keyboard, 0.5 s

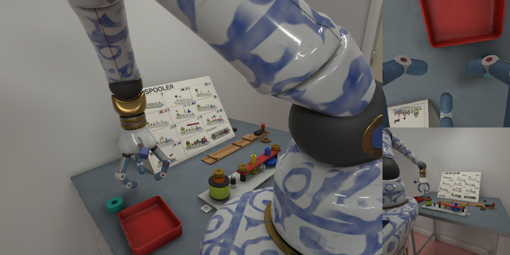R -147 310 479, 2 100 0, -99 1 12, 54, tips 0 -34 136, 31 17 137, -30 17 137. Base. Camera 1185, -3 35 94, 100 8 0

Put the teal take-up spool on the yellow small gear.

> a80 f29 s16 q5
